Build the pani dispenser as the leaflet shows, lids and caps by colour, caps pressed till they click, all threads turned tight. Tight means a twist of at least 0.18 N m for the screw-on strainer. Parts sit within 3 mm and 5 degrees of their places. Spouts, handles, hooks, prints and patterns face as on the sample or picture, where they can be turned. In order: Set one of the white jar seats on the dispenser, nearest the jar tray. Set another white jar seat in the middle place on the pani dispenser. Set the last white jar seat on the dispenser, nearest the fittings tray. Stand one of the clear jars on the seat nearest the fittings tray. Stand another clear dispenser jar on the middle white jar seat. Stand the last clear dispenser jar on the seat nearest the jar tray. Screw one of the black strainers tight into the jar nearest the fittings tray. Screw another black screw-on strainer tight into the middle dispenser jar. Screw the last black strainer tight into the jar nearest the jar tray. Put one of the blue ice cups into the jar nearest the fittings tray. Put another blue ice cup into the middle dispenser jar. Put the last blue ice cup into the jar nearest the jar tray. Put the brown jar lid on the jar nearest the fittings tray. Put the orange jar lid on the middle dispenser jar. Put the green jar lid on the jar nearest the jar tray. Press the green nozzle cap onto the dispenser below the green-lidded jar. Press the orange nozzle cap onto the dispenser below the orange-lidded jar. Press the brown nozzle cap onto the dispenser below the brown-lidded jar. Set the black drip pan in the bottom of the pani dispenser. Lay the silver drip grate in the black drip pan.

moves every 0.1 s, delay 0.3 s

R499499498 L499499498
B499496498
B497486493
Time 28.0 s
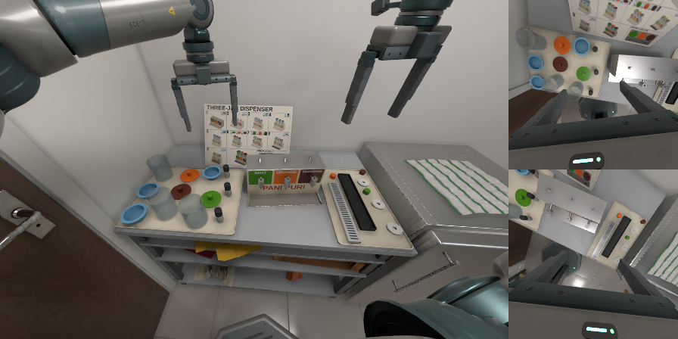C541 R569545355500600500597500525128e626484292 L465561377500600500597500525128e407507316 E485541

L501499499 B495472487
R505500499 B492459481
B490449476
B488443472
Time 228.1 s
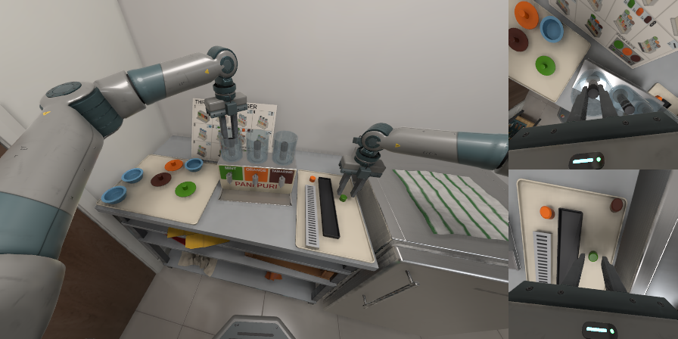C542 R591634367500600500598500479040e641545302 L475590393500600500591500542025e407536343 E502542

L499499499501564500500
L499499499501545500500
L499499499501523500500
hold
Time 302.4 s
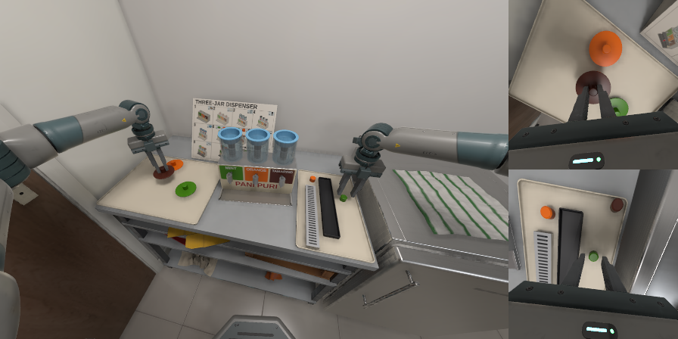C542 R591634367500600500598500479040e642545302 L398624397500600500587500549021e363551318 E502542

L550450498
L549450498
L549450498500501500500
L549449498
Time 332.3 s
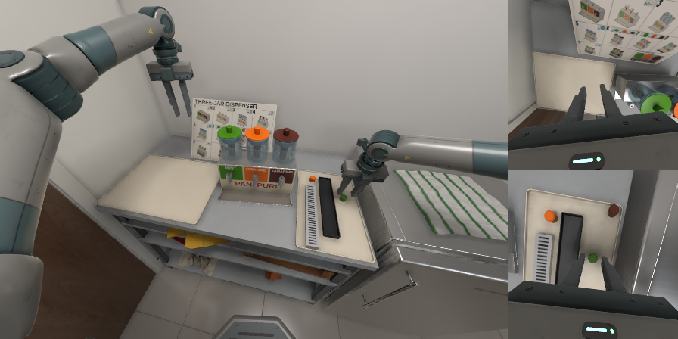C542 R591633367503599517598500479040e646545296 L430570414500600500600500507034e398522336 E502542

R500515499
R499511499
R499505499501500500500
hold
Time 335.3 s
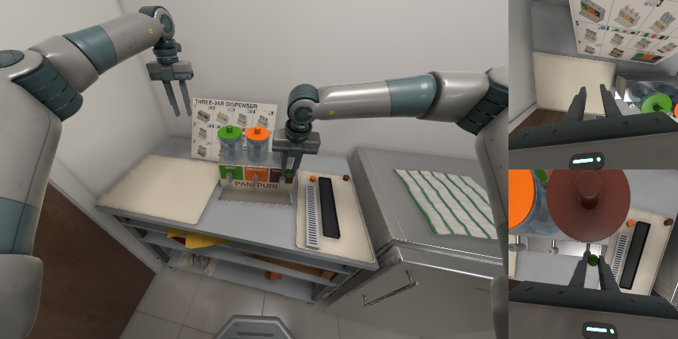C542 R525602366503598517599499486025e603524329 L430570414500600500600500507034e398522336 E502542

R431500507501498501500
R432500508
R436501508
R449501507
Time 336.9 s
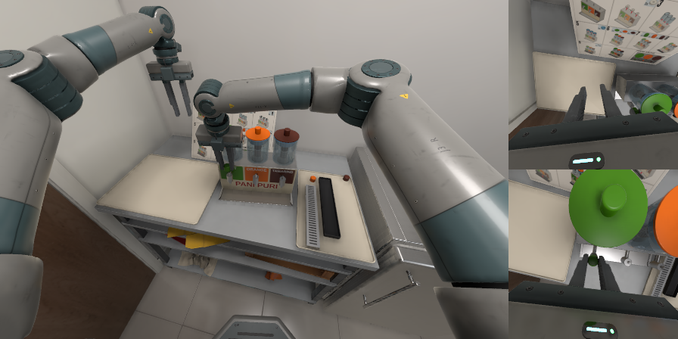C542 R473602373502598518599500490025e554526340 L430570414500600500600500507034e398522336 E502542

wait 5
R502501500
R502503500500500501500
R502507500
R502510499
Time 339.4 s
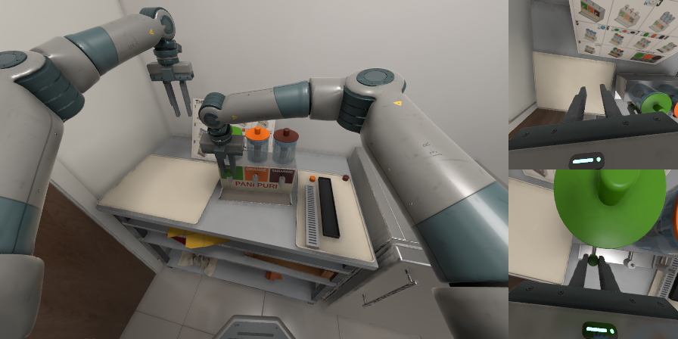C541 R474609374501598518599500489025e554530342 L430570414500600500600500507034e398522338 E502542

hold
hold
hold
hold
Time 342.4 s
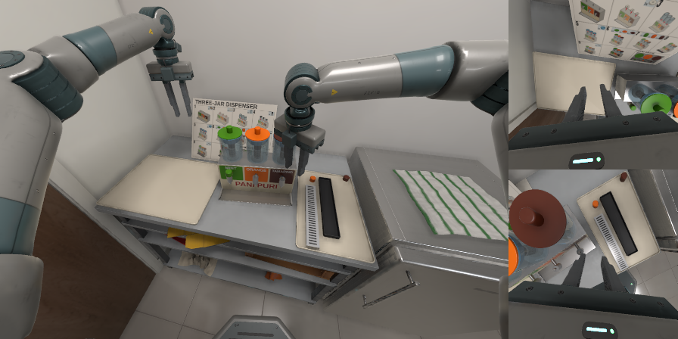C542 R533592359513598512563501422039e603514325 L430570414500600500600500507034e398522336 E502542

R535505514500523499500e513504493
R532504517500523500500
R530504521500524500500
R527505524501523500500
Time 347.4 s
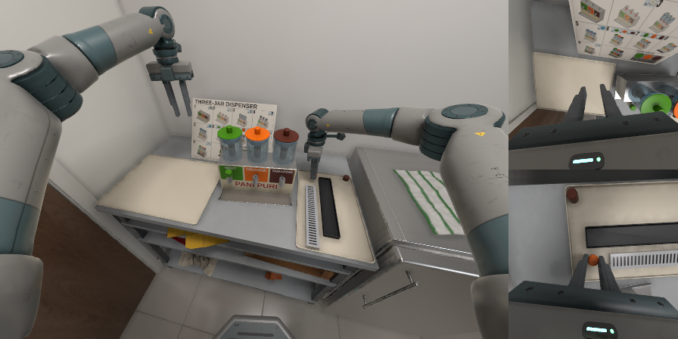C542 R567633395516599493459500409025e603543332 L430570414500600500600500507034e398522336 E502542

R488435482500493499500
R482439476499490499500
R477443471499487500500
R472447467499484500500
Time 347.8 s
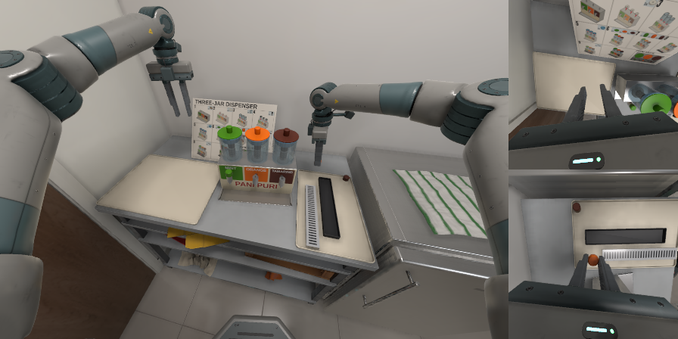C542 R564610392516599494463500407025e605531329 L430570414500600500600500507034e398522336 E502542

R469450466500482500500
R466451466499481500500
R463453468499480500500e485472495
R460458471499479500500
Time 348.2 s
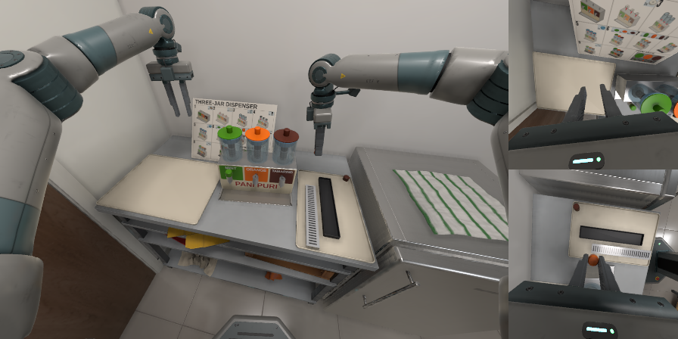C542 R556590382517598497479501402025e606518325 L430570414500600500600500507034e398522336 E502542

R458467474499478500500
R456483478499478500500
R454498482500477500500
R453512487500477500500
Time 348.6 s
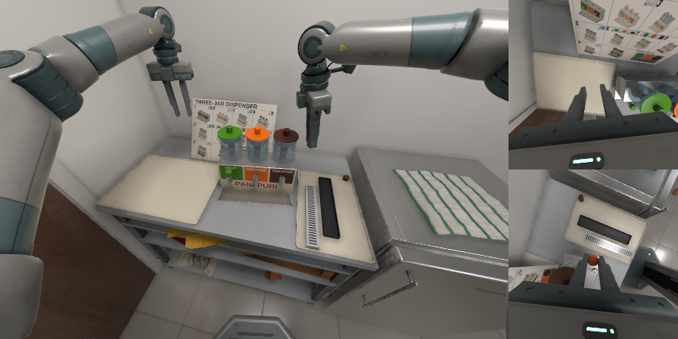C542 R543574372518598501504500400025e602508323 L430570414500600500600500507034e398522336 E502542

R452519491500477501500e469509516
R452524496500477501500e466511517
R451526500500477501500
R450529505500477501500
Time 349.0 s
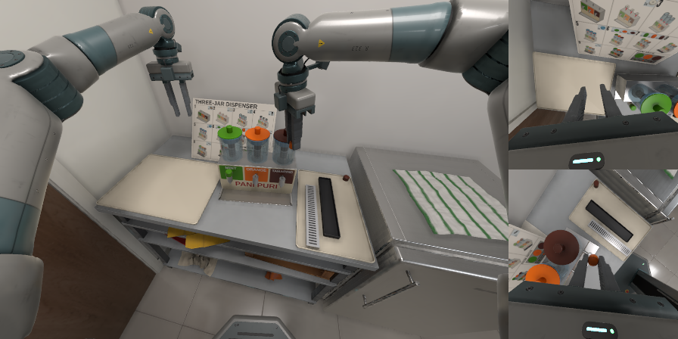C542 R527574366517598506532500405025e593505326 L430570414500600500600500507034e398522336 E502542

R451532509500478501500
R459540510500481500500
R470546509501486500500
R484542505501492501500
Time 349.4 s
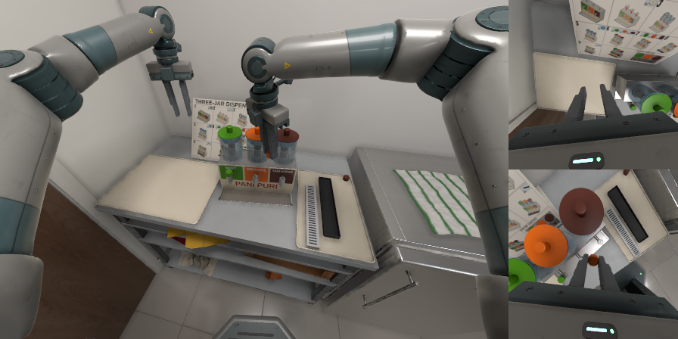C542 R509584367515598509557499418025e581509332 L430570414500600500600500507034e398522336 E502542

R494532501
R500517499
hold
hold
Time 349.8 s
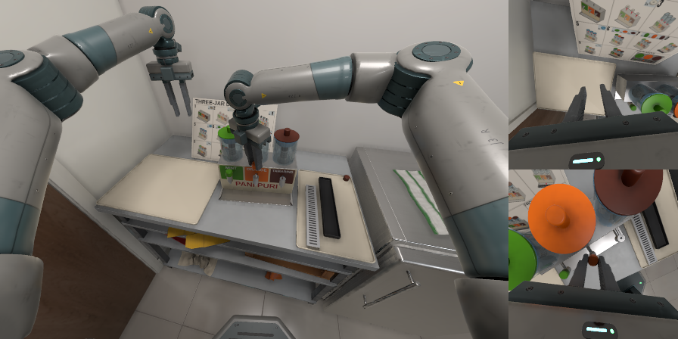C542 R499599370513598512569500428025e571519337 L430570414500600500600500507034e398522336 E502542

hold
hold
R501499499
hold
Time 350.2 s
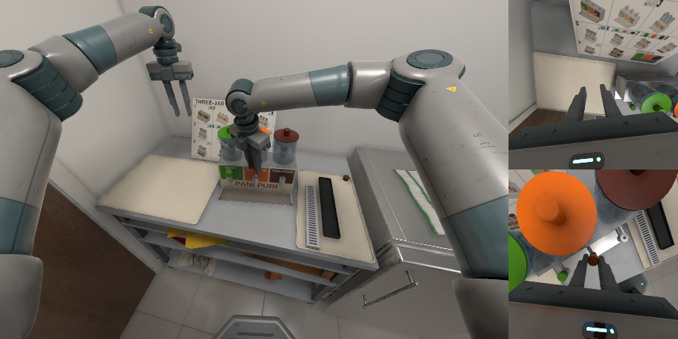C542 R499602370512598512569500428025e571522338 L430570414500600500600500507034e398522336 E502542

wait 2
R502501499
R503504499
R503508499
R502510499
R501512499
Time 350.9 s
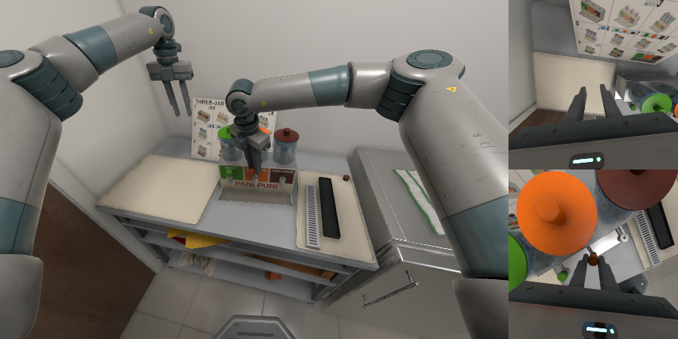C542 R499602370512598512569500428025e571522338 L430570414500600500600500507034e398522336 E502542

R501512499
R501512499
R501511499
R501511499
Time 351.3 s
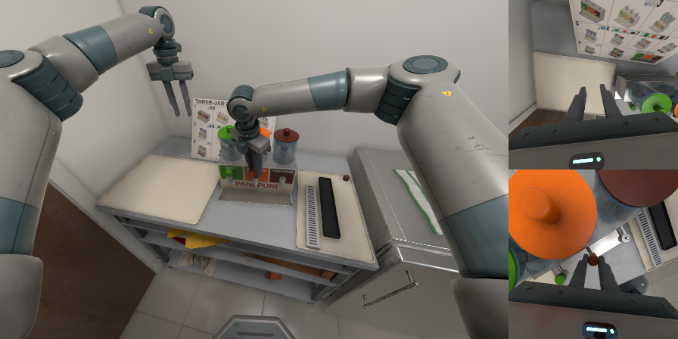C542 R499606370512599512569500428025e572524339 L430570414500600500600500507034e398522336 E502542

R501511499
R501514499
R501517499
R501517499
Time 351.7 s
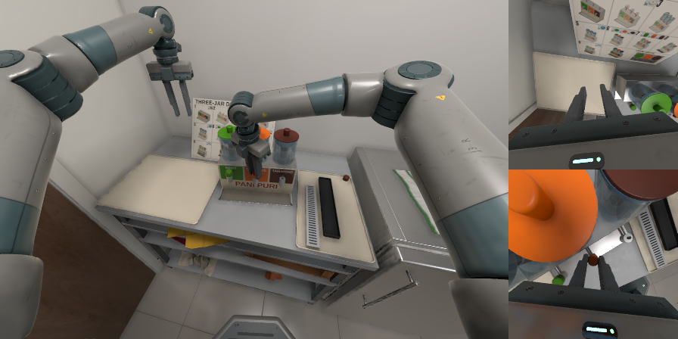C542 R499609371512598513569500428025e571526340 L430570414500600500600500507034e398522337 E502542

hold
hold
R501512499e499504501
R501507499
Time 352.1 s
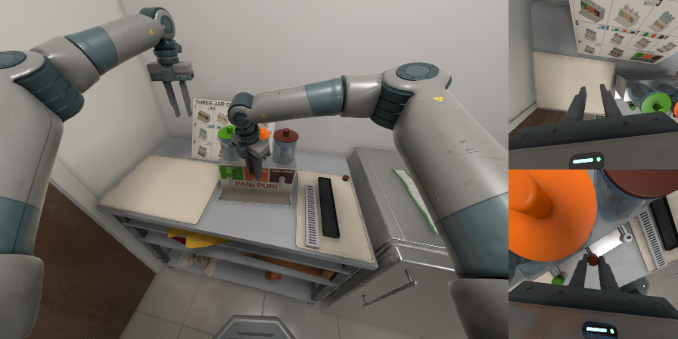C541 R499609371513598513569500428025e571527341 L430570414500600500600500507034e398522338 E502542

R501502499
R501498499
R501497499
hold
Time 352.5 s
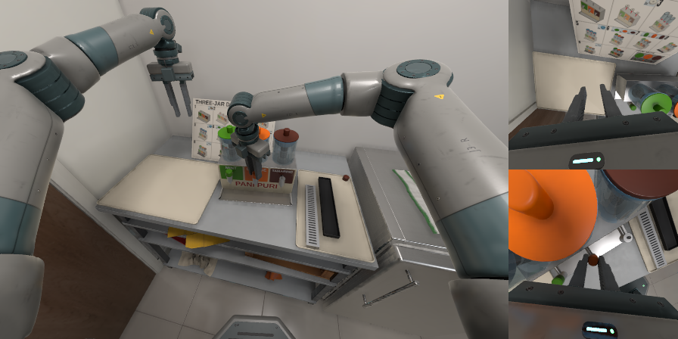C541 R499609371513598512569500428025e571526340 L430570414500600500600500507034e399522337 E502542

hold
hold
hold
R500497499501500500514
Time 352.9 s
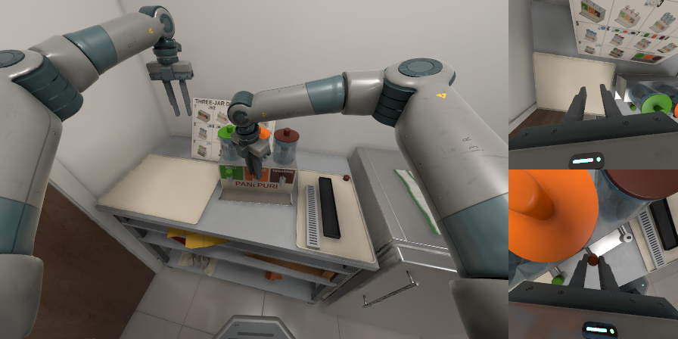C542 R500609370513598512569499428025e571525339 L430570414500600500600500507034e398522336 E502542

hold
hold
hold
R501500499
hold
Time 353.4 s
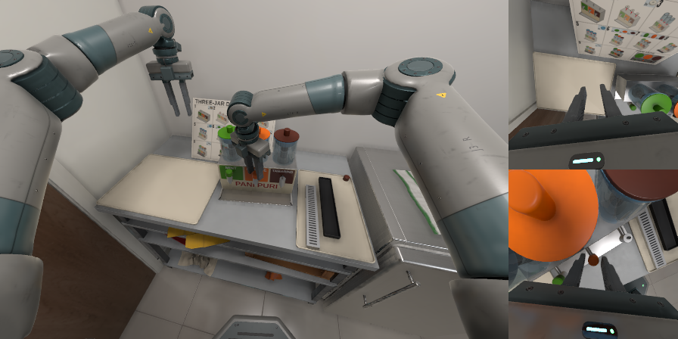C542 R499609370513598512569500428039e571525339 L430570414500600500600500507034e398522336 E502542

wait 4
R502500499
hold
hold
R501499499
hold
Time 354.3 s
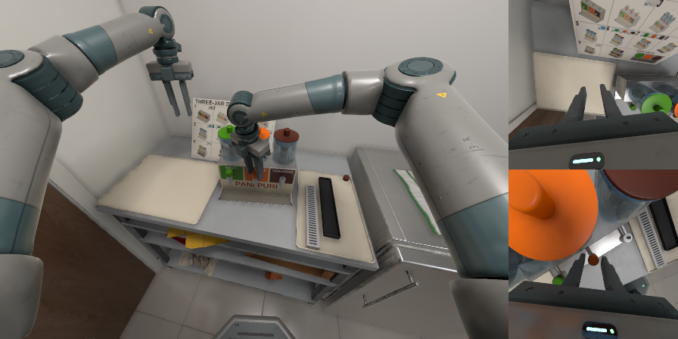C542 R499609370513598512569500428039e571525339 L430570414500600500600500507034e398522336 E502542

hold
R501491499
R501481499
R502463499
R505450498500499500500
R520450494500497500500
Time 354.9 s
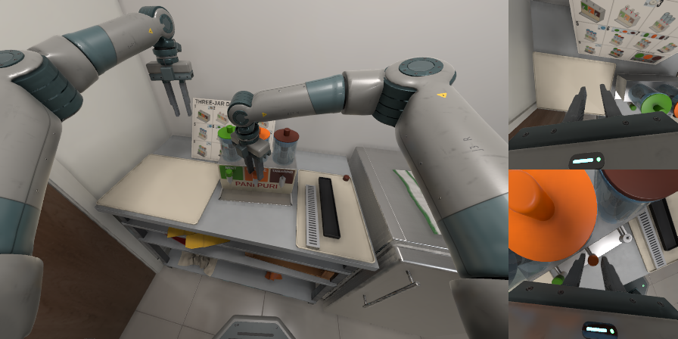C542 R500608370513598512569500428039e571525339 L430570414500600500600500507034e398522336 E502542

R538460491500495500500
R555478489500493499500
R564490490501491499500e560495481
R567498492501490499500
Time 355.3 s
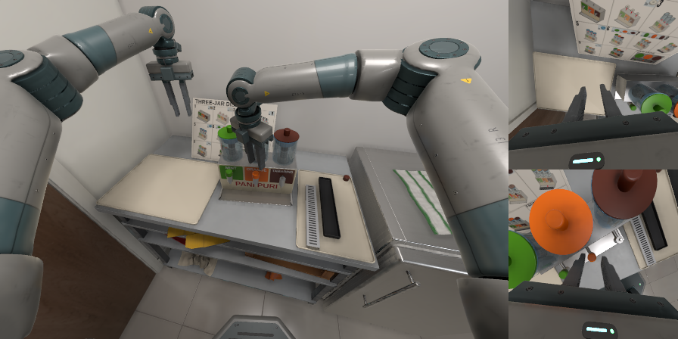C542 R501594370513598513570500429039e574517336 L430570414500600500600500507034e398522336 E502542

R568500495501490499500
R568502498501490499500
R568505502501490498500
R566512506501490498500
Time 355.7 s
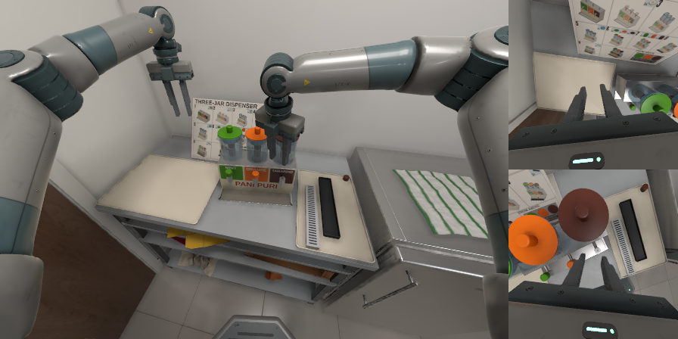C542 R522588367512598515577501436039e594514329 L430570414500600500600500507034e398522336 E502542

R564518509501490498500e546520475
R561524512501491499500e543522475
R559526516501491499500
R558526519501491499500
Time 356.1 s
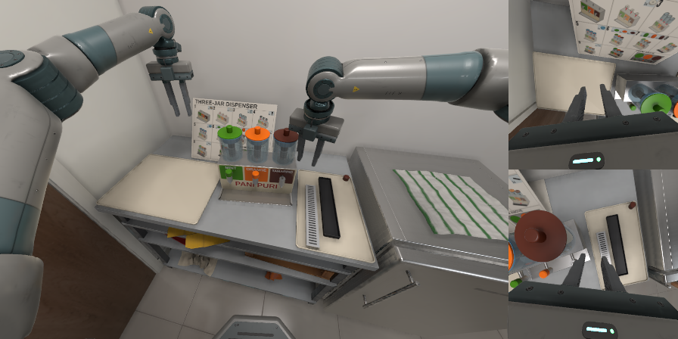C542 R545590367511598518585501447039e615519320 L430570414500600500600500507034e398522336 E502542

R557527522501491499500
R556527525502491499500
R554527527502491499500
R553526530502491499500e515520488
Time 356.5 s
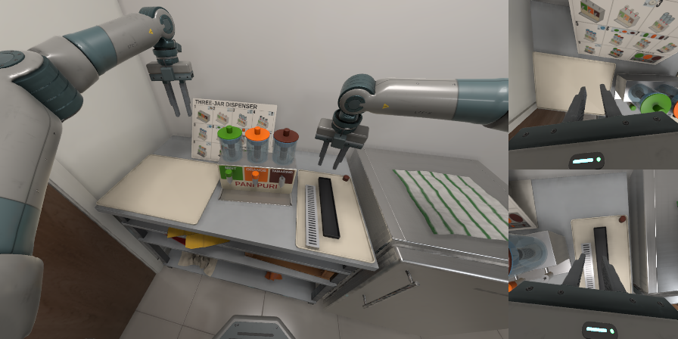C542 R566599373509597520590500457039e630527311 L430570414500600500600500507034e398522336 E502542

R552527531502491499500e510517492
R550527534502491499500
R547529534502492499500
R537537529502494500500
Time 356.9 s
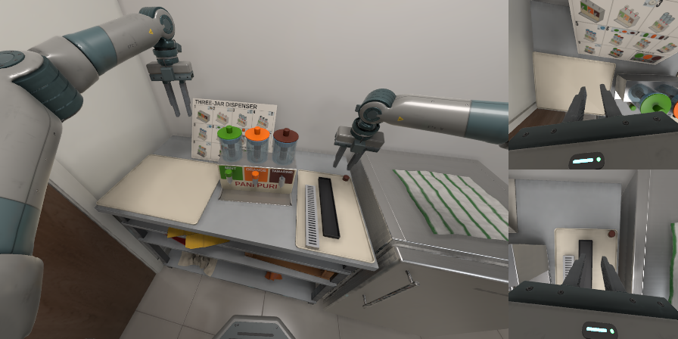C542 R586609382508597522594500467039e638535304 L430570414500600500600500507034e397522336 E502542

R526544521501496500500
R514541512
R505531505501499499500
R500516501
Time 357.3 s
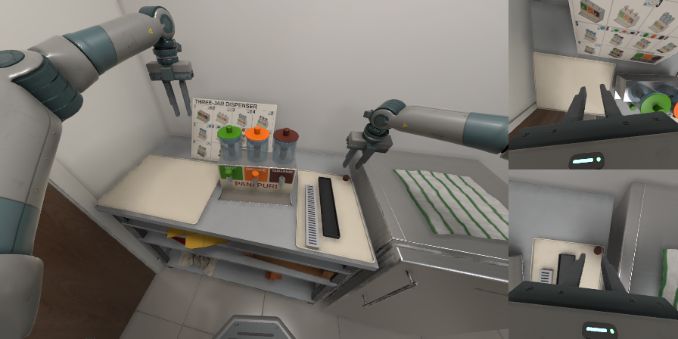C542 R603620394506597524597500477039e640541303 L430570414500600500600500507034e398522336 E502542

R498506499
hold
hold
hold
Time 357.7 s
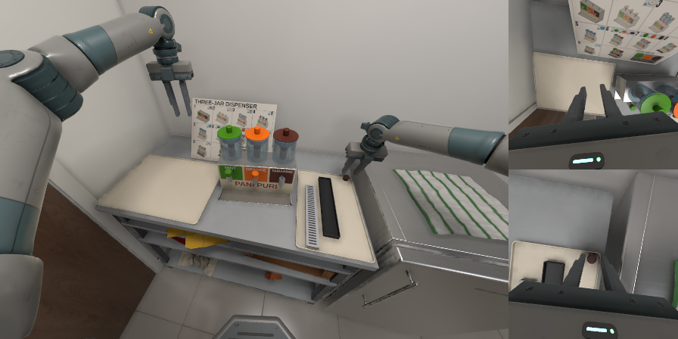C542 R607633397505597525598500479039e639548305 L430570414500600500600500507034e397522336 E502542

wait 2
R498498499
hold
R498498500
hold
